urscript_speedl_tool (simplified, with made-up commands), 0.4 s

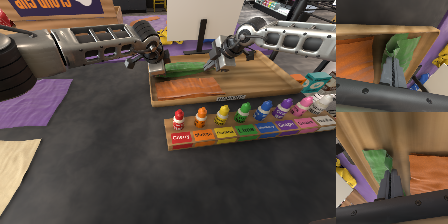R 163 317 534, -33 81 49, 11 55 -83, 2. L -20 317 510, 19 81 56, -11 -55 83, 2. Base. Head -8 48. Camera 365, 0 74 67, 100 0 0

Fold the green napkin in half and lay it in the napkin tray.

right: speedl(in_tool([0.005, 0.022, 0.017, -0.04, 0.00, 0.01]), a=5)
right: rq_move(255)
left: speedl(in_tool([0.004, -0.023, 0.018, 0.03, 0.00, 0.00]), a=5)
left: rq_move(255)
set_base([0.000, 0.000, 0.000])
set_head([0.00, 0.00])
